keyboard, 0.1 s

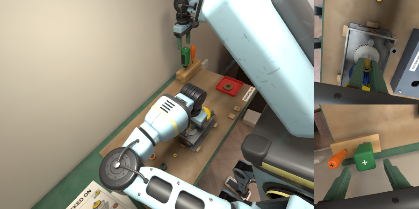R 77 444 761, 0 100 0, -67 0 -74, 64. L 55 585 320, -1 100 0, -74 -1 67, 13. Base. Camera 706, -13 78 62, 99 17 0

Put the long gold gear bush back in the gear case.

L> z19
